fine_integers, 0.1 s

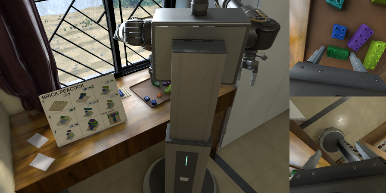R 251 -314 216, -35 1 -94, -87 -37 32, 110. L 461 223 23, 0 0 -100, -60 -80 0, 79. Base. Camera -810 65 924, 77 15 -63, 15 -99 -5
25089,-31372,21650,24118,-16324,-4448,11000,46083,22268,2297,29776,-9969,17,7943,0,0,0

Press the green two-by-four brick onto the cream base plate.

25098,-31359,21647,24117,-16322,-4449,11000,46093,22214,2299,29776,-9970,42,7943,-1,1,-1
